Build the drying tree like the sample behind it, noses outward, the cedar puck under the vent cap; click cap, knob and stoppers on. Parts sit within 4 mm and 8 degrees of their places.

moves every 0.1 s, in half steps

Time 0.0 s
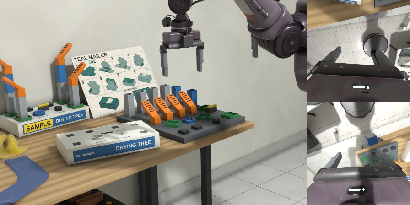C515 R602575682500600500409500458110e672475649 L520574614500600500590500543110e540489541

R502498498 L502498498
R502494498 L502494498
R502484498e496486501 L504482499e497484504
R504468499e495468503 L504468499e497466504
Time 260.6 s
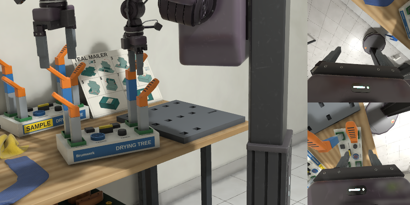C515 R481580653500600500541500409060e524485707 L443546526500600500534500594110e509462489

hold
hold
hold
hold
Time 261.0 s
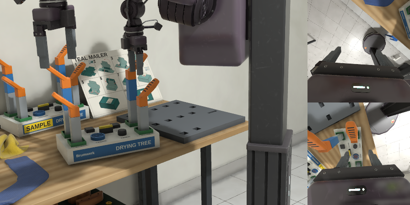C515 R481580653500600500541500409060e524485707 L443546526500600500534500594110e509462489

done
